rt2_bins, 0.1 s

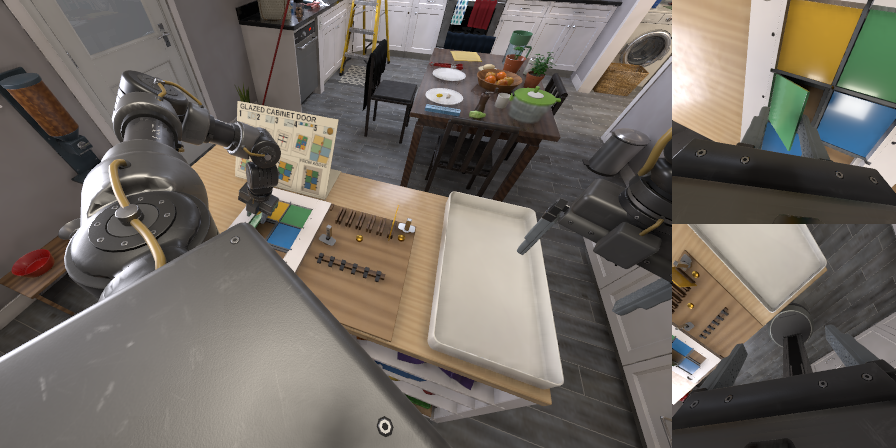R 456 -25 1305, 0 0 -100, 0 -100 0, 110. L 291 666 968, -15 30 -94, 44 -83 -34, 40. Base. Head 48 50. Camera 102 58 1616, 43 48 -77, 74 -67 0

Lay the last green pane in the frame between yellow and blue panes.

0 128 128 128 128 128 128 0 130 124 121 126 126 128 162 128 128 128 128 128
